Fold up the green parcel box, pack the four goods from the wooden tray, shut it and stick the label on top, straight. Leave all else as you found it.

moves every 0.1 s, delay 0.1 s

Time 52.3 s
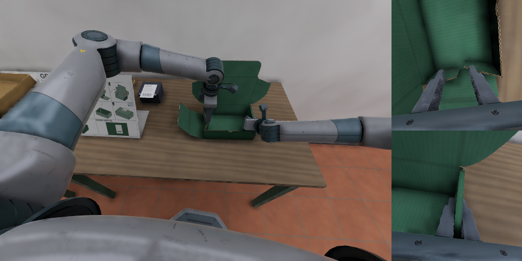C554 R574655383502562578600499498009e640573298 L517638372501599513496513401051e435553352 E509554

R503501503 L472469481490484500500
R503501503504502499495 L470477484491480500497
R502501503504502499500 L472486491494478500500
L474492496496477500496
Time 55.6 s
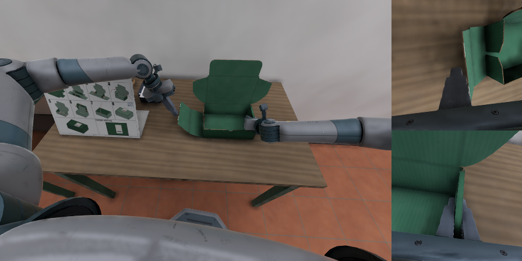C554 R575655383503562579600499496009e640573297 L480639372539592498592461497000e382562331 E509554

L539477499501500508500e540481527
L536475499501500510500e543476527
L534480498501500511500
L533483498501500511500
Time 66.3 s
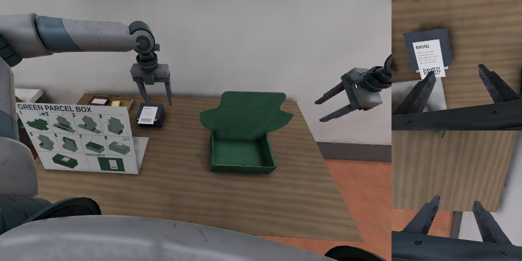C554 R630613354494597525505475597070e663532259 L461617370500600500600500497090e386536334 E509554

hold
L488500501500500500503
L476500502500500500507
L460501505
L450502507500500500505
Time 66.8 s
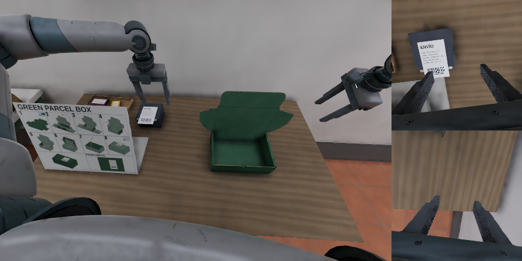C554 R630613354494597525505475597070e663532259 L455617371500600500600500497097e381537331 E509554

L442502508e466503473
L437502509500500500504
L434501509
L433502509500500500505
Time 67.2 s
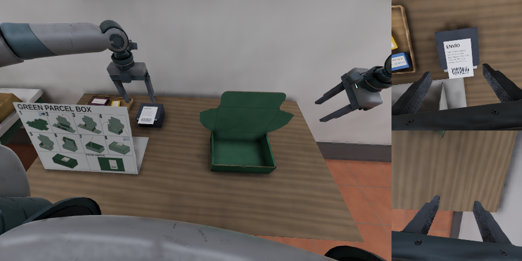C554 R630613354494597525505475597070e663532259 L437618374500600500600500497106e372538323 E509554

L433502509
L433502509500500501505e476505473
L434502509e480503476
L434502509501500501505e482502477
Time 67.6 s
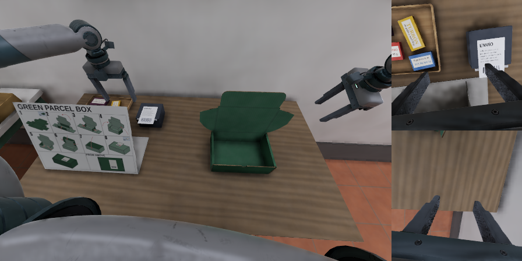C554 R630612355494597525505475597070e663532259 L411619378501600499600499497116e360541311 E509554

L434502510
L434502509501500501505
L437502509
L441501508
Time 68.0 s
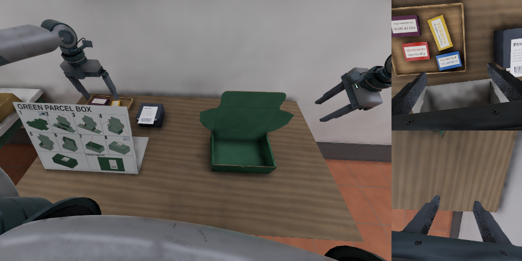C554 R630612355494597525505475597070e663532259 L388619381500600500600500496126e355543304 E509554

L450501507
L461501505
L476501502
hold
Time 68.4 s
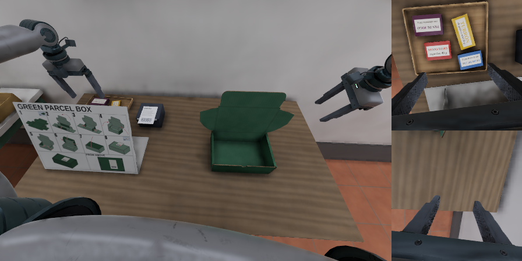C554 R630612355494597525505475597070e663532259 L373620383500600500600500496126e353544301 E509554

hold
L500499500500500500500
hold
hold
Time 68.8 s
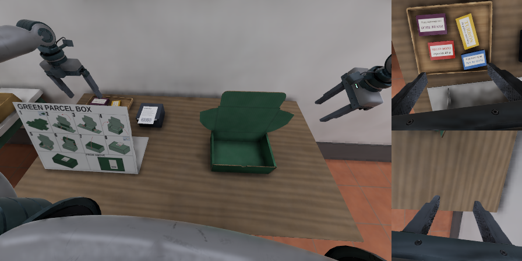C554 R630612355494597525505475597070e663532259 L372619384500600500600500496126e353544301 E509554

L505507505502498500489
L510514513504496500461e506500510
L518526526507493501500
L524535535510491501477
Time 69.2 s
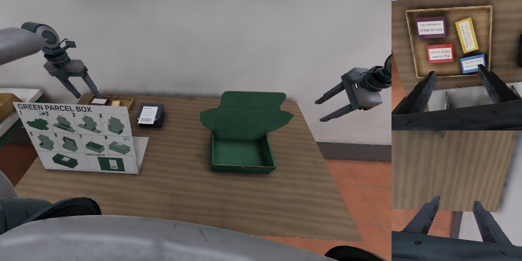C554 R630612355494597525505475597070e663532259 L374623387500600502600500499087e354545302 E509554

L527544538511490501500
L525548536511490500497
L518543526508493500500
L511535515506496500500
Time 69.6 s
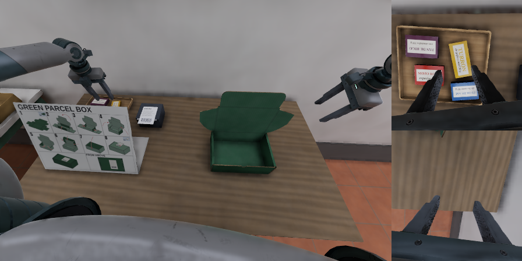C554 R630613355494597525505475597070e663532259 L383638399498599514599501511060e359549310 E509554

L504521506503498500500
hold
hold
hold
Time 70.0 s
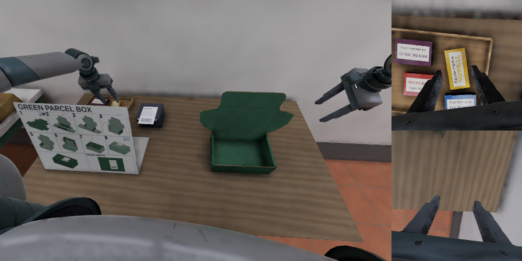C554 R630613355494597525505475597070e663532259 L384645402498599517599500514060e362553313 E509554

L500505500e502498502
L500512500
L500522500
L500529499
L500529499
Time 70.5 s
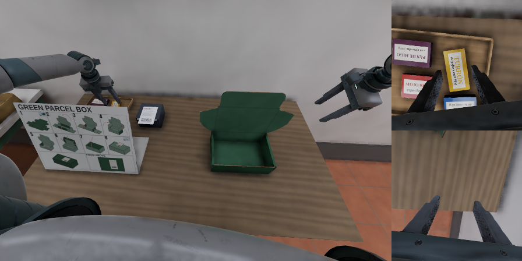C554 R630613355494597525505475597070e663532259 L385649402498599517599500514060e363553314 E509554

L500523499
L500513499
hold
hold
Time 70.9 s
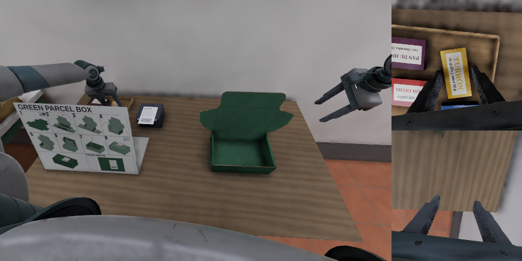C554 R630613354494597525505475597070e663532259 L385657402498599517599500514060e364557316 E509554

L500500499
L500500499500500500485
hold
hold
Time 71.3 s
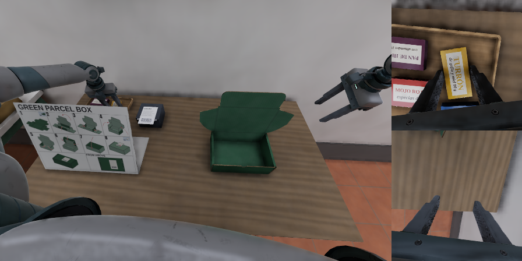C554 R630613355494597525505475597070e663532259 L384657402498599517599500514049e364558316 E509554

hold
L500494499
L500484499501500500495
L501468500
L501451499e492478493
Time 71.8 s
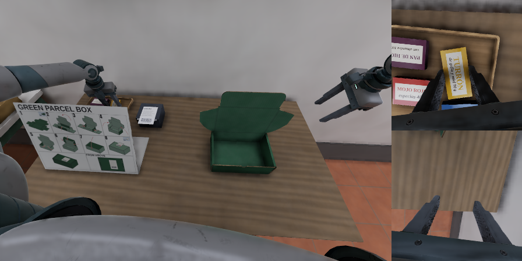C554 R630613354494597525505475597070e663532259 L384653402498598517599500514050e363556314 E509554

L508441496
L520440491499501500500
L536451485
L549465480499502500500
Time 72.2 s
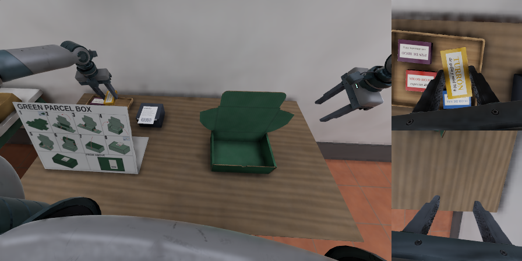C554 R630612355494597525505475597070e663532259 L389635401498598518599500513049e361549312 E509554

L557477476500502500500e503488503
L562483474500503500500e508489509
L563485474e510489511
L564486474499503499500e514490515
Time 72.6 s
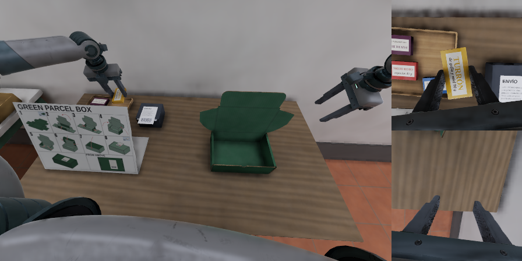C554 R630612355494597525505475597070e663532259 L408627393497598518599501511049e361544312 E509554

L563487473499503499500
L562488471499503499500
L561489468
L560492466500503499500
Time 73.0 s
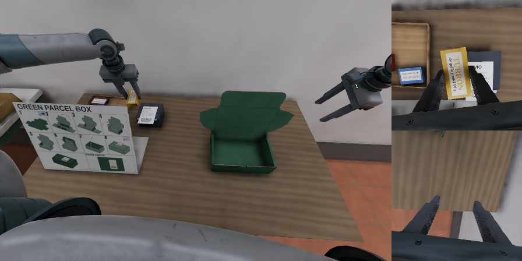C554 R630612355494597525505475597070e663532259 L430622384498598518600500508049e366541318 E509554

L558495462e522493520
L557497460499503500500e525492522
L555498458499503500500e527494523
L553501456499503500500e530497524
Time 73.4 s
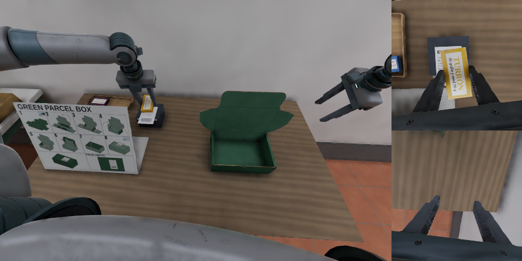C554 R630612355494597525505475597070e663532259 L453620370499598518600501504049e376538327 E509554

L552503454e534497525
L552503453500502499500e539498526
L552503454500503499500e544499527
L552502454e548499527
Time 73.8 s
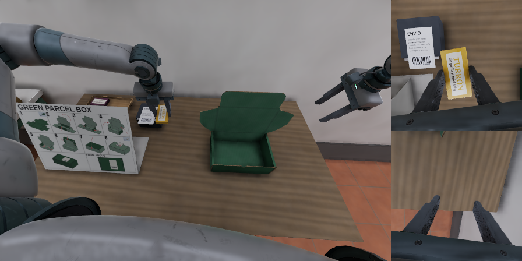C554 R630613355494597525505475597070e663532259 L471622354499598518600500502049e389538336 E509554

L551503454499503500500e554498527
L551503454499503500500
L553504457
L556504460500502499500
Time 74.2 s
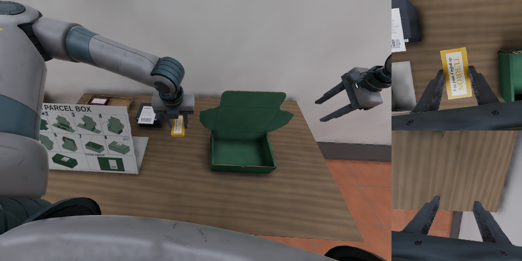C554 R630612354494597525505475597070e663532259 L487622340500598518600501499049e403536343 E509554

L559506466500502499500
L562507473e575506515
L565509480e576507510
L566510486e573509505
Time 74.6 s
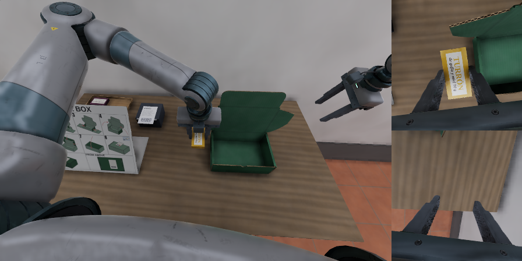C554 R630613355494597525505475597070e663532259 L511625329500598518600501497049e436540351 E509554

L567511490e571512500
L567511493e565512497
L567511494e564511493
L567511495
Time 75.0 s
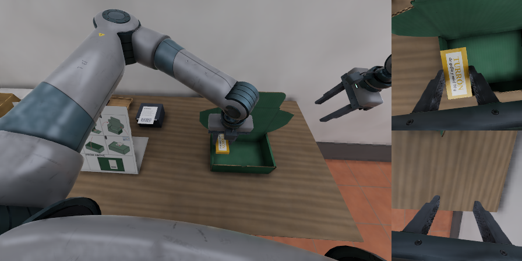C554 R630612354494597525505475597070e663532259 L534629326500599517600501497049e460543351 E509554

L567511495
L566511495
L559509495
L547507497
